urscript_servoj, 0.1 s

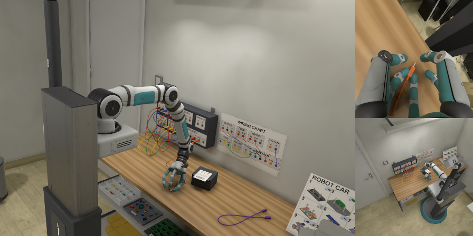R joints -1 84 73 162 -70 98, 445 -67 786, -68 -30 -67, -19 95 -23, 46, tips 0 -36 147, 35 -11 146, 21 29 147, -12 17 148, -18 -6 149. Torso joints 844. Base. Camera -550 -998 1688, 68 65 -34, 71 -70 9
servoj([-0.0135, 1.4620, 1.2659, 2.8282, -1.2221, 1.7175])
rq_move(181)
set_thumb([0.000, -0.036, 0.147])
set_index([0.035, -0.011, 0.146])
set_middle([0.021, 0.029, 0.147])
set_ring([-0.012, 0.017, 0.148])
set_little([-0.018, -0.006, 0.149])
set_torso([0.844])
set_base([0.000, 0.000, 0.0000])

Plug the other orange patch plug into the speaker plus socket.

servoj([-0.0136, 1.4640, 1.2659, 2.8269, -1.2220, 1.7202])
rq_move(183)
set_thumb([0.000, -0.037, 0.147])
set_index([0.035, -0.012, 0.146])
set_middle([0.022, 0.030, 0.147])
set_ring([-0.015, 0.010, 0.147])
set_little([-0.017, 0.002, 0.147])
set_base([0.000, 0.000, -0.0004])
